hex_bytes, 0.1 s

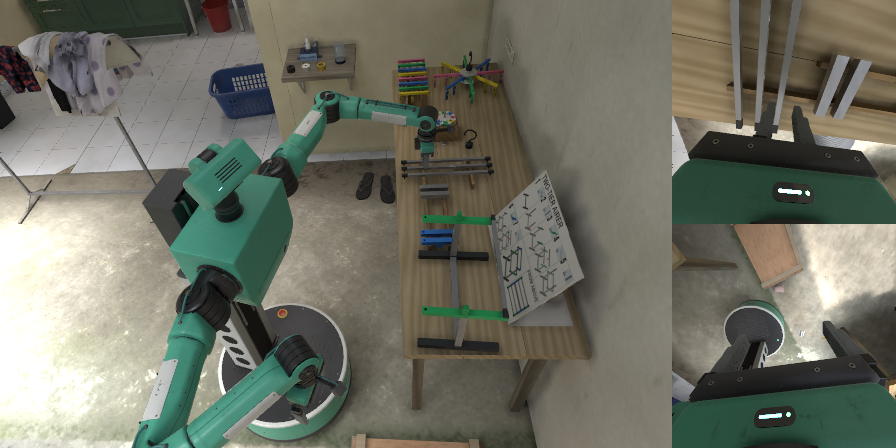R -180 1084 414, 0 100 0, -32 0 -95, 110. L 216 1233 1372, 0 100 -1, -6 -1 -100, 25. Base. Camera 1340, -8 75 66, 99 11 0

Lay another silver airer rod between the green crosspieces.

8008008008008008000008027EA80180E7F17E9C5D800800800
